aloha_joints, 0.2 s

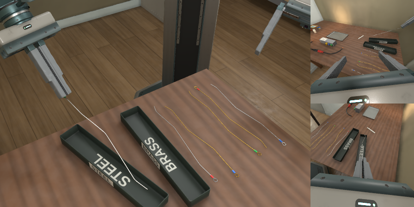R joints 60 46 -40 93 -96 79 -22, 723 -251 983, 35 54 -76, 84 -55 0, 3. L joints 36 66 -30 141 50 -61 -133, 572 250 1014, 74 -41 -53, -40 -91 14, 128. Torso joints 662. Camera 1220 28 1453, -72 -10 -69, -15 99 1
[0.631, 1.155, -0.532, 2.463, 0.881, -1.069, -2.323, 1.00, 1.050, 0.802, -0.705, 1.624, -1.675, 1.379, -0.380, 0.03, 0.662]

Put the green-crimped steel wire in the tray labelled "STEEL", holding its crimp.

[0.632, 1.155, -0.532, 2.463, 0.881, -1.069, -2.323, 1.00, 1.045, 0.798, -0.714, 1.619, -1.684, 1.378, -0.383, 0.00, 0.662]
